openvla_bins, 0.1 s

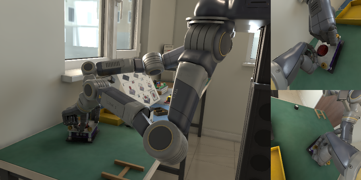R -172 138 965, -5 98 21, 29 21 -93, 2, tips 17 35 106, 18 59 108, 7 44 71, -10 40 63, -21 39 57. L -225 160 871, -14 95 27, 72 29 -63, 0, tips 18 -41 104, 21 -51 106, 7 -45 63, -10 -43 56, -22 -42 51. Base. Camera 386, 5 -98 -21

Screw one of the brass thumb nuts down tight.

128 128 128 128 128 128 7 128 124 129 128 132 129 128 128 128 128 128 128 128 128 128 128 128 128 128 128 128 0 128 128 128 128 128 128 128 128 128 128 128 128 128 128 128 128 128 128
